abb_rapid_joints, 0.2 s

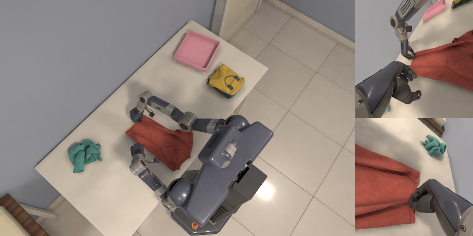R joints -12 63 10 21 17 -74 -71, 636 -34 23, -5 -17 -98, 26 95 -17, 0, tips 13 40 126, 21 52 126, 4 53 126, -13 52 122, -29 53 110. L joints 19 13 -15 116 32 -94 -33, 441 139 128, 8 -7 -99, -75 65 -10, 36, tips 15 -21 124, 21 -72 126, 4 -73 126, -13 -73 122, -27 -75 109. Torso joints 577. Base. Camera -15 397 1747, 25 -32 -91, -76 -65 2
T_ROB_R: MoveAbsJ [-12.1,62.6,9.9,21.3,16.9,-73.6,-71.1], vmax, fine, tool0;
T_ROB_R: g_MoveTo 0.0;
T_ROB_R: Set_thumb [13.2,40.3,125.6];
T_ROB_R: Set_index [21.4,52.2,125.9];
T_ROB_R: Set_middle [3.9,52.8,125.9];
T_ROB_R: Set_ring [-12.7,51.6,121.8];
T_ROB_R: Set_little [-28.5,52.8,109.7];
T_ROB_L: MoveAbsJ [18.9,12.7,-14.6,116.2,31.7,-93.5,-32.5], vmax, fine, tool0;
T_ROB_L: g_MoveTo 36.3;
T_ROB_L: Set_thumb [14.7,-21.3,124.4];
T_ROB_L: Set_index [21.0,-72.5,125.6];
T_ROB_L: Set_middle [3.8,-72.6,125.6];
T_ROB_L: Set_ring [-12.9,-73.4,121.9];
T_ROB_L: Set_little [-27.4,-74.6,108.9];
Set_torso [577.4];
Set_base [0.0,0.0,0.0];

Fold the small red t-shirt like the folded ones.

T_ROB_R: MoveAbsJ [-12.3,62.7,9.8,21.4,16.9,-73.6,-70.9], vmax, fine, tool0;
T_ROB_R: g_MoveTo 21.4;
T_ROB_R: Set_thumb [15.4,28.1,123.6];
T_ROB_R: Set_index [20.9,67.0,125.9];
T_ROB_R: Set_middle [3.8,65.7,125.7];
T_ROB_R: Set_ring [-12.6,65.3,122.2];
T_ROB_R: Set_little [-28.2,64.9,109.4];
T_ROB_L: g_MoveTo 36.2;
T_ROB_L: Set_thumb [14.9,-21.5,124.4];
T_ROB_L: Set_index [21.0,-72.5,125.5];
T_ROB_L: Set_middle [3.8,-72.7,125.6];
T_ROB_L: Set_ring [-12.9,-73.4,121.8];
T_ROB_L: Set_little [-27.4,-74.8,108.9];
Set_base [-0.1,0.1,0.0];
